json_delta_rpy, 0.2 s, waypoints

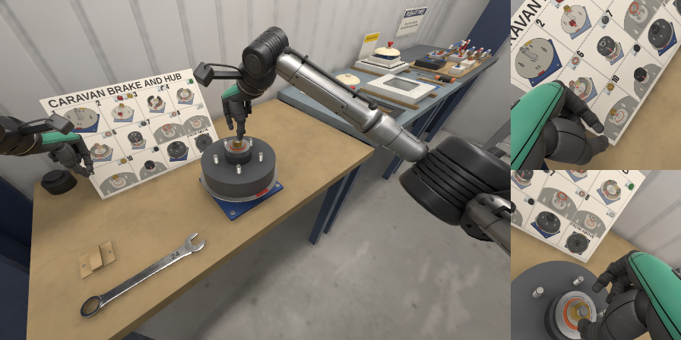R 589 52 208, -2 2 -100, 87 48 0, 23, tips 15 20 124, 15 73 126, 6 43 75, -10 40 66, -22 39 59. L 506 420 146, 1 -1 -100, -98 -19 0, 0, tips 15 -38 125, 16 -56 126, 6 -44 74, -10 -40 66, -21 -39 59. Base. Head 0 36. Camera 149 1 485, 72 0 -69, 0 -100 0

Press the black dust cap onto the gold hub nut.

{"right": {"position": {"x": 0.1, "y": 0.9, "z": -10.2}, "rotation": {"roll": -1.2, "pitch": -0.3, "yaw": 1.2}, "thumb": {"thumb_x": 0.0, "thumb_y": 0.2, "thumb_z": 0.0}, "index": {"index_x": 0.2, "index_y": 0.2, "index_z": -0.2}, "middle": {"middle_x": -0.2, "middle_y": 0.0, "middle_z": 0.2}, "ring": {"ring_x": -0.1, "ring_y": 0.1, "ring_z": 0.6}, "little": {"little_x": 0.2, "little_y": 0.0, "little_z": -0.1}}, "left": {"position": {"x": -9.7, "y": 52.7, "z": -11.3}, "rotation": {"roll": -0.1, "pitch": 0.0, "yaw": 5.0}, "thumb": {"thumb_x": -0.1, "thumb_y": 0.7, "thumb_z": -0.1}, "index": {"index_x": -0.2, "index_y": 0.2, "index_z": 0.0}, "middle": {"middle_x": 0.0, "middle_y": 0.0, "middle_z": -0.4}, "ring": {"ring_x": -0.1, "ring_y": 0.0, "ring_z": -0.2}, "little": {"little_x": 0.2, "little_y": 0.1, "little_z": 0.0}}, "base": {"forward": 0.1, "left": 0.0, "turn_left": 0.0}}
